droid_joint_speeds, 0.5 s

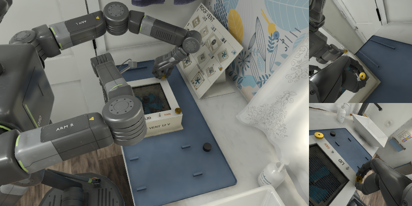R joints 97 -8 -99 100 89 -115 173, 325 48 113, 1 2 -100, 41 -91 -1, 16, tips 14 30 124, 24 60 126, 6 62 125, -10 43 56, -22 42 51. L joints 98 25 -114 51 116 -115 -163, 499 286 114, 0 5 -100, 99 -14 0, 16, tips 14 -29 124, 23 -61 125, 6 -58 125, -10 -43 56, -22 -42 51. Torso joints 350. Base. Camera 354 -525 822, 9 67 -74, 99 -12 2

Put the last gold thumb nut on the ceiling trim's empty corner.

[0.00, 0.00, 0.00, 0.00, 0.00, 0.00, 0.00, 0.73, -0.005, -0.037, 0.007, 0.002, 0.027, 0.004, 0.000, 0.023, 0.004, 0.000, -0.001, 0.002, 0.000, 0.000, 0.000, 0.00, 0.00, 0.00, 0.00, 0.00, 0.00, 0.00, 0.73, -0.002, 0.037, 0.008, 0.001, -0.025, 0.004, -0.002, -0.019, 0.002, 0.000, 0.000, 0.000, 0.000, 0.000, 0.000, -0.001, 0.000, 0.000, 0.000]
